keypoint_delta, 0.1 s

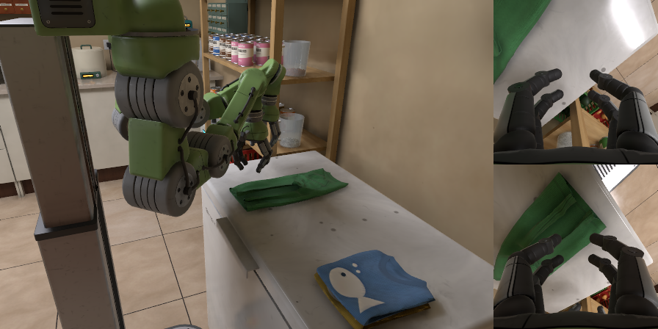R 21 457 996, 1 100 1, -94 0 34, 40, tips 19 -28 147, 18 28 146, -18 28 146, -18 -28 147. L 59 455 1187, -11 99 3, -92 -11 37, 40, tips 18 28 147, 18 -28 147, -18 -27 147, -18 28 147. Base. Camera 560, 0 42 91, 100 -1 0

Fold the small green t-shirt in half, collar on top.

R500502494505499503495499501t500500500i500500500m500501500r500501500 L494502489510501507495499496t500500500i500501500m500500500r500500500 B500500500
